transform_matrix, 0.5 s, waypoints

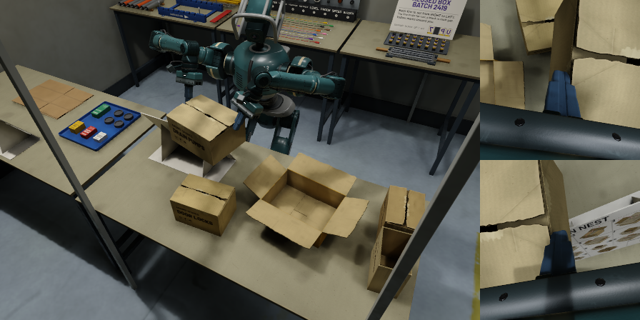R 472 -129 404, 43 8 -90, -20 -96 -18, 0. L 539 128 400, 36 -33 -87, -37 -91 19, 0. Base. Camera 1408 606 1170, -64 -35 -69, -44 90 -4
right matrix: 0.881 -0.205 0.426 0.472 -0.260 -0.963 0.076 -0.129 0.395 -0.178 -0.901 0.404; gripper: 0.000
left matrix: 0.856 -0.372 0.359 0.539 -0.258 -0.910 -0.325 0.128 0.448 0.186 -0.875 0.400; gripper: 0.000
base: 0.000 0.000 0.000

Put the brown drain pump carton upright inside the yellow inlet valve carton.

right matrix: 0.882 -0.185 0.433 0.473 -0.254 -0.961 0.107 -0.121 0.396 -0.204 -0.895 0.404
left matrix: 0.852 -0.389 0.350 0.536 -0.266 -0.898 -0.350 0.118 0.451 0.205 -0.869 0.401
base: 0.000 0.005 0.002
